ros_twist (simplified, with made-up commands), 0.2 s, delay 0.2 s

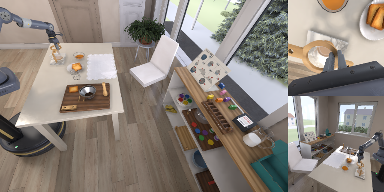R 609 205 159, 1 0 -100, 6 -100 0, 12. Base. Camera 278 -1300 942, 53 40 -74, 69 -71 11

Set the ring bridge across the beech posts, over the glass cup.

twist: {linear: {x: -0.049, y: 0.033, z: -0.015}, angular: {x: -0.01, y: 0.01, z: 0.04}}
gripper: {position: 0.007}
cmd_vel: {linear: {x: 0.000, y: 0.000}, angular: {z: 0.00}}
